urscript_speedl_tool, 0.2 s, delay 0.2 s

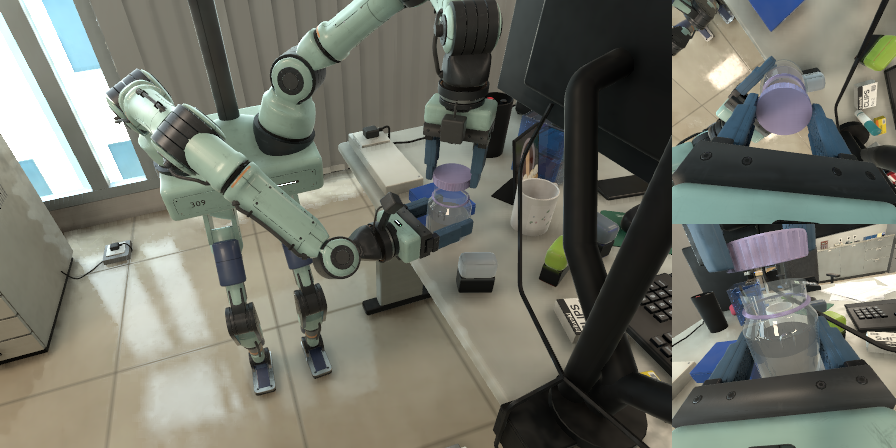R 166 477 600, 90 1 43, 43 0 -90, 72. L 162 389 597, 0 100 0, 89 0 -45, 61. Camera 619, -5 63 78, 100 7 0

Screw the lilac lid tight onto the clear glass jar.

speedl(in_tool([0.000, 0.000, 0.000, 0.00, 0.00, 0.00]), a=5) # right
rq_move(87) # right
speedl(in_tool([0.002, 0.003, 0.046, 0.00, 0.00, 0.00]), a=5) # left
rq_move(118) # left
